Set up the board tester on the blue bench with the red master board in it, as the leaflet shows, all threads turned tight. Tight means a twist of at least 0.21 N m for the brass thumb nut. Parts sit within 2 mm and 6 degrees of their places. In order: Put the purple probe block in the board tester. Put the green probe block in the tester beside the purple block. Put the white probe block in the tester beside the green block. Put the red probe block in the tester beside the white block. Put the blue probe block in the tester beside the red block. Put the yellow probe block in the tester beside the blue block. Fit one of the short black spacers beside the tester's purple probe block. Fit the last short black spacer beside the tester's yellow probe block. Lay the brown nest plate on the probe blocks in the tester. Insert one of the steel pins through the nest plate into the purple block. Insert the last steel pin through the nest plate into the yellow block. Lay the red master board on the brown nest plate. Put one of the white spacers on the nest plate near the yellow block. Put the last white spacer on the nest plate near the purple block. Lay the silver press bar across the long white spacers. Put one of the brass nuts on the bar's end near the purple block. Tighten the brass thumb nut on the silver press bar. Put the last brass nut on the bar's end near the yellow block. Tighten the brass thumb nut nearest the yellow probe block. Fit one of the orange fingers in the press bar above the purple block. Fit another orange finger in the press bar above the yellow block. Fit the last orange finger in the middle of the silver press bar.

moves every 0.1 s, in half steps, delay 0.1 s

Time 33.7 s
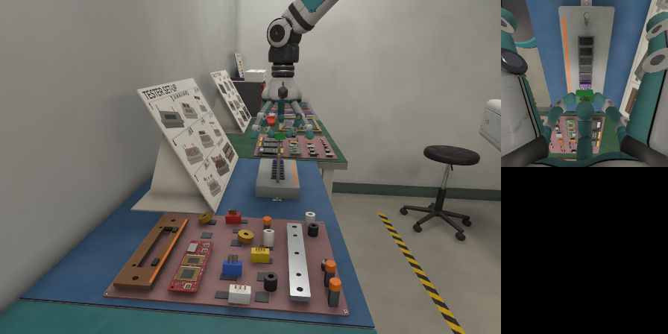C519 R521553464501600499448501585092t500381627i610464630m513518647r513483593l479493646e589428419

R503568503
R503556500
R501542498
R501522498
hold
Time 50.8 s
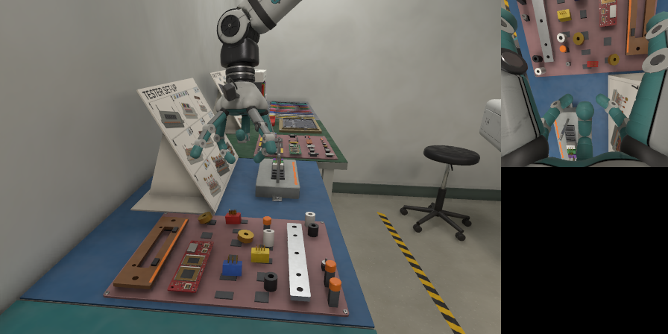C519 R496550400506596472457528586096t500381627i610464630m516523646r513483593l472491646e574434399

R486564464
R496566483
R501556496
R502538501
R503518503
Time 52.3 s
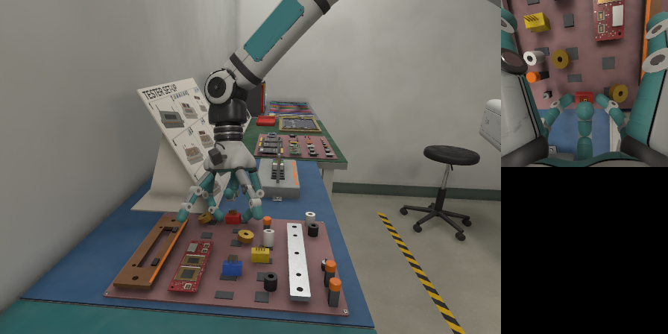C519 R493576393506595469457530585096t500381627i610464630m516523646r513483593l472491646e564448399

hold
Rm497495500l506502500
hold
hold
hold
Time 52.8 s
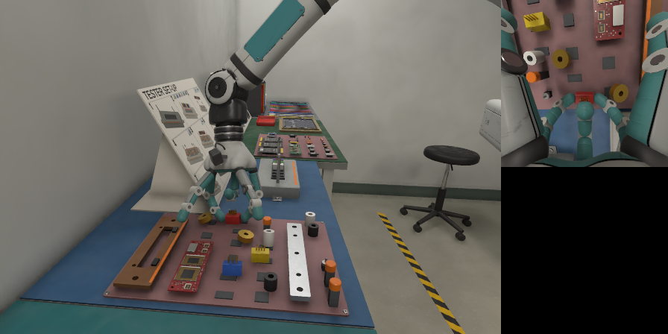C519 R493576393506595469457530585093t500381627i610464630m514519646r513483593l477493647e564448399

Rm499499500
Rm498498500l502500500
Rl503500500
Rm497497500l504501500
Rl505501499
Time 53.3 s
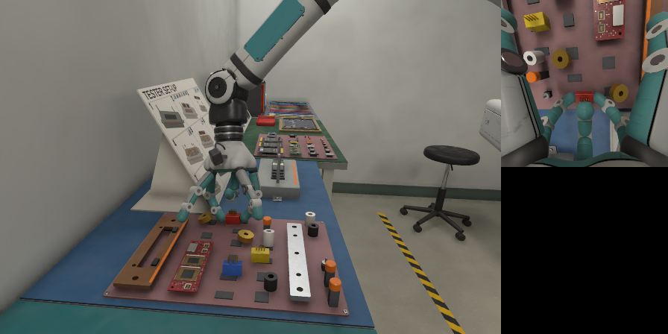C519 R493576393506595469457530585092t500381627i610464630m513518647r513483593l478492647e564448399

Rl505502498
Rm497498498l505503497
Rm498499497l504504497
R503496500m499500498l502505497
R502478501
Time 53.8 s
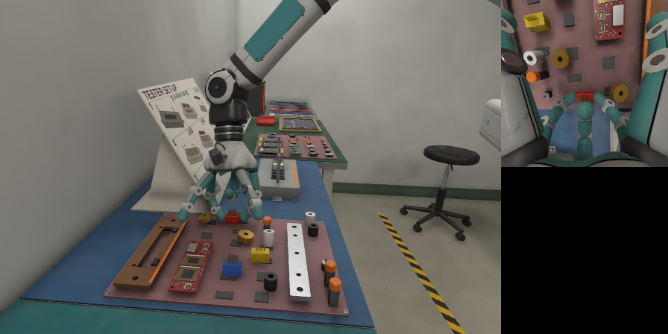C519 R493576393506595469457530585093t500381627i610464630m514519647r513483593l480493647e564448399

R503456503
R506434511
R513422525
R525426553500498503500
R539440581499498504500
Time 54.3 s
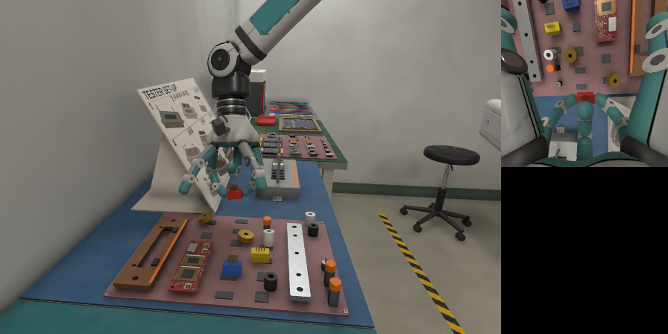C519 R494561397505595469457530585093t500381627i610464630m515520647r513483593l479495645e569440399

R549452600499496504500
R552460608500496506500
R552462608500496506500
R552462608500496506500
R552462608500494506500
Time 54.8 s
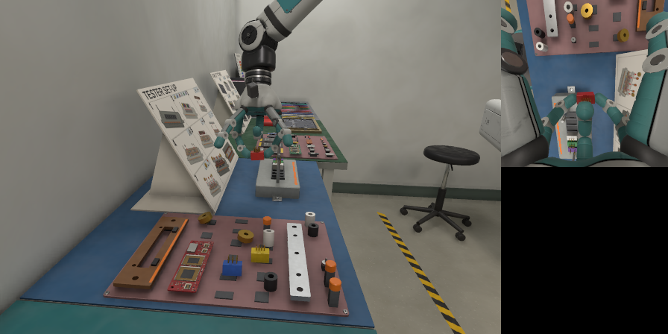C519 R508548427500595469452527583093t500381627i610464630m515520647r513483593l479495645e583429412

R552466608502494504500
R550486604502496504500
R545510592502498504500
R532540561
R517562533
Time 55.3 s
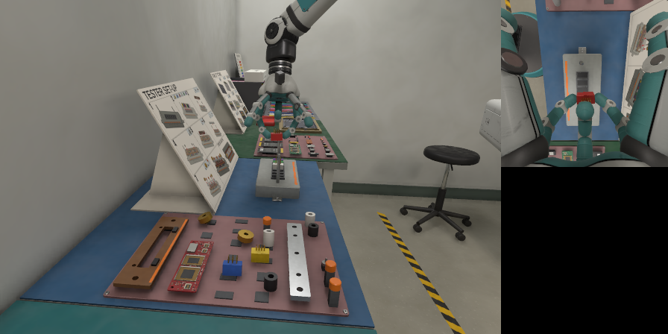C519 R520548452497595469448525582093t500381627i610464630m515520647r513483593l479496645e589430423

R506574511
R503570503
R503556500
R503540500
R501520498
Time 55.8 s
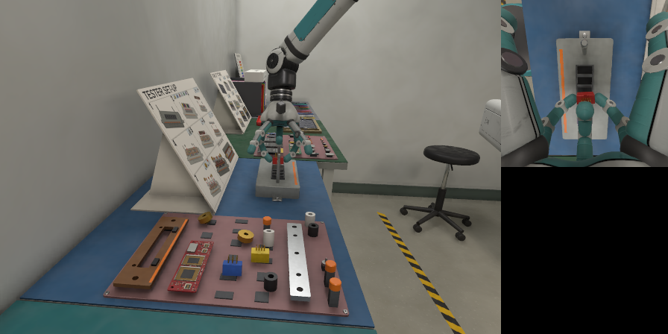C519 R520564454498595469448525582093t500381627i610464630m515520647r513483593l479496645e584437427

hold
hold
hold
hold
R504502498498504506500
R507506498499508510500
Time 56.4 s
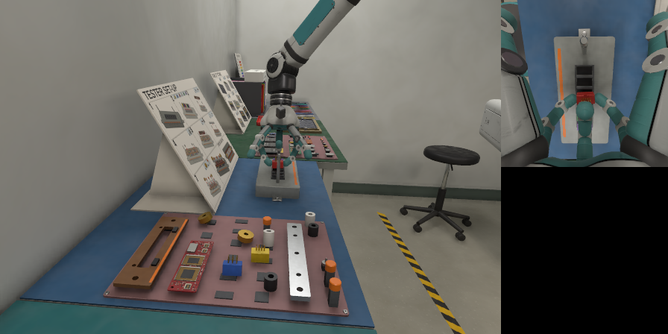C519 R520566453496595469449525582093t500381627i610464630m515520647r513483593l479496645e584438428

R507508501499506507500
R504506498
R501504498
hold
R502500501
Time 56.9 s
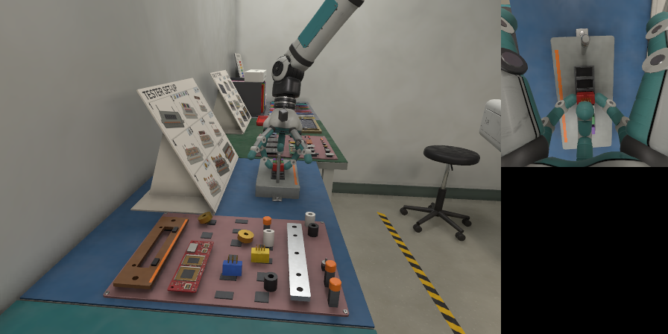C519 R521568453492595469450523584093t500381627i610464630m515520647r513483593l479496645e584438428

R502502501
R503502500
R503500500
R503500500
R501502498
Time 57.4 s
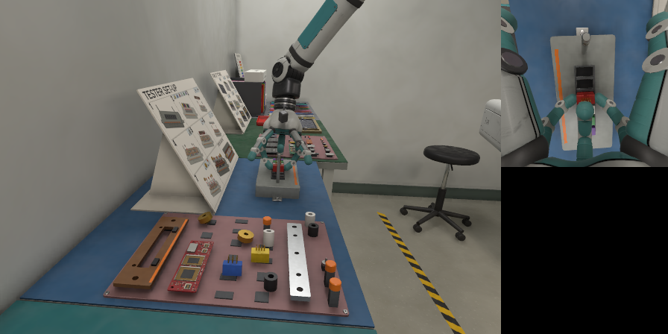C519 R521569453492595469450523583093t500381627i610464630m515520647r513483593l479495645e584438428

hold
hold
R502498501
hold
Rm502502500l494498499
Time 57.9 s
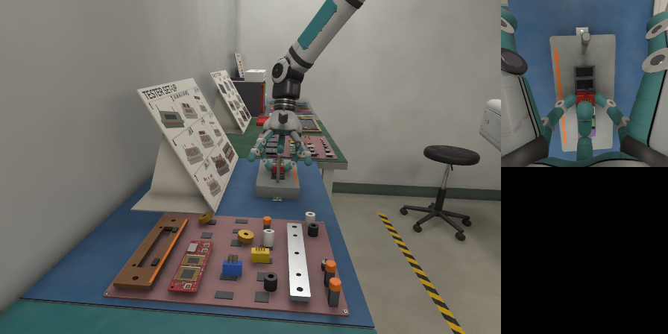C519 R521569453492595469450523584093t500381627i610464630m515520647r513483593l479495645e584438429

Rm503504500
Rm503505500l494498499
Rm501502500l494497501
Rl498498502
hold
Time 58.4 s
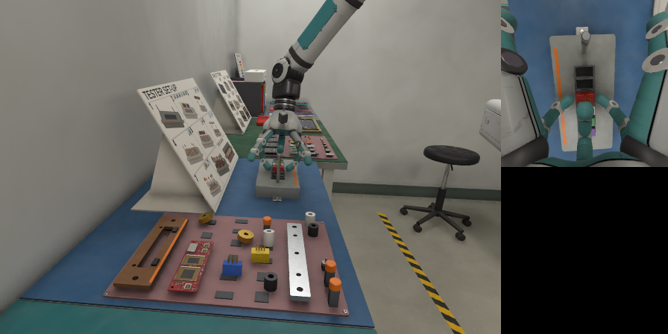C519 R521569453492595469450523583097t500381627i610464630m517524647r513483593l472493645e584438429

Rl501499501
hold
Rl501500500
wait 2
R503476500
R503452497
R498428487
R494418471
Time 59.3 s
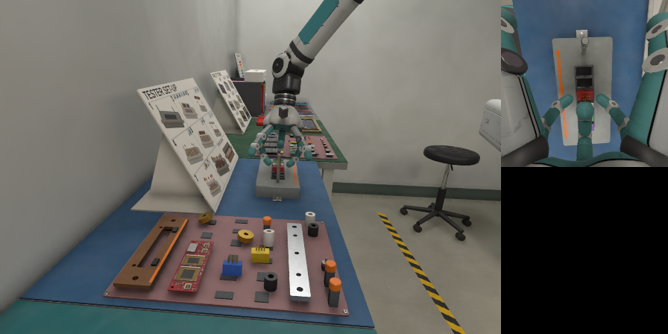C519 R521564453492595469450523584096t500381627i610464630m517523647r513483593l473491646e586436427

R485430437
R477456407497498500500
R472480386496496499500
R470496379496496499500
R469502376496496499500
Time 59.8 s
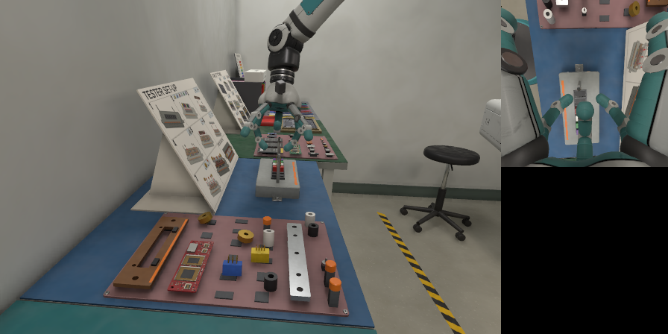C519 R515550431493594468449525582096t500381627i610464630m517523647r513483593l473492646e588425412

R471502375496496499500
R471502375494496500500
R469502376494496500500
R469502376496496499500
R469502376497496500500
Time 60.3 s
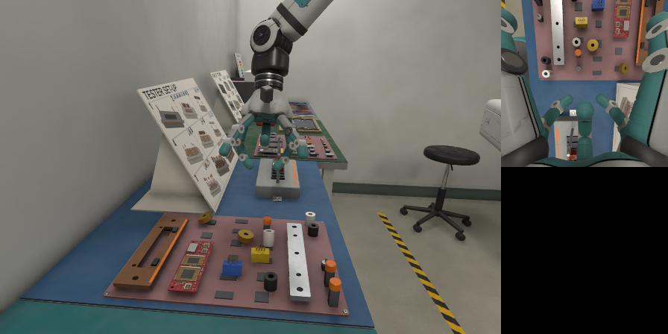C519 R507551400495593465446528580096t500381627i610464630m517523647r513483593l473492646e584425401

R471502377496496502500
R470504379494496500500
R471510383494496500500
R475522391494496500500
R480544416
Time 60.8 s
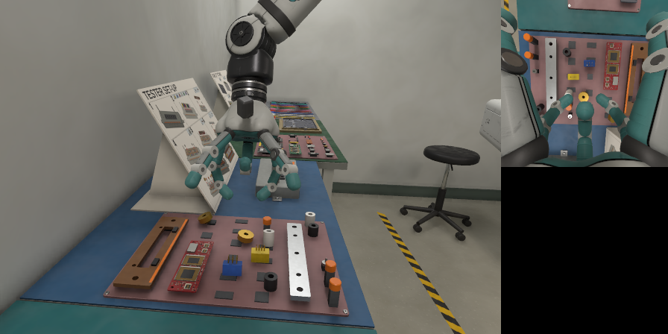C519 R499553366498592462444530577096t500381627i610464630m517523647r513483593l473492646e578429388

R486562446
R495560475
R500544494
R502520501
hold
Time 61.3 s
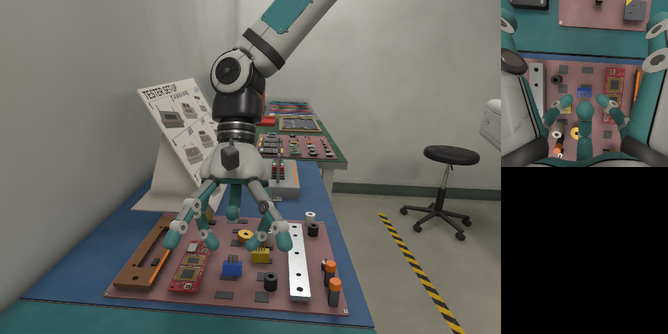C519 R495567352498592460443531576096t500381627i610464630m517523647r513483593l473492646e569439382

hold
hold
hold
R502516501502500501500
R503532500
